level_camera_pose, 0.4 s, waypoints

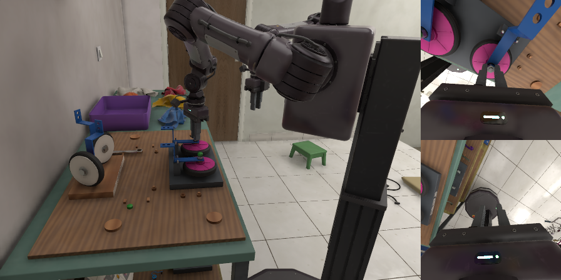R 198 347 1158, 0 100 0, 71 0 70, 26. L -47 424 1010, 0 100 0, -54 0 84, 16. Base. Camera 531, 1 40 92, 100 -2 0
R549587540500600500571500570026 L488606502500600500446500584016 B500500500

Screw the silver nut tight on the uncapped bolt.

R549587539 L488606502500600500529500596000
